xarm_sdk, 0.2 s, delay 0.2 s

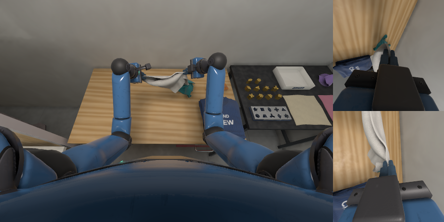R 626 -111 1191, 48 44 -76, 82 8 57, 4. L 616 137 1162, 51 -25 -82, 85 6 52, 7. Base. Head 0 63. Camera 94 0 1743, 45 0 -89, 0 -100 0
right.set_servo_cartesian([625.8, -110.7, 1190.8, 143.0, -19.1, 109.2])
right.set_gripper_position(35)
left.set_servo_cartesian([616.0, 136.9, 1161.8, 147.9, 14.0, 85.1])
left.set_gripper_position(63)
base.move(0.0, 0.0, 0.0)
head.move(0.1, 62.9)

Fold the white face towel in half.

right.set_servo_cartesian([624.8, -106.8, 1179.6, 144.2, -20.5, 105.1])
right.set_gripper_position(0)
left.set_servo_cartesian([621.6, 143.2, 1180.3, 146.4, 7.0, 85.9])
left.set_gripper_position(46)
base.move(0.0, -0.1, 0.0)
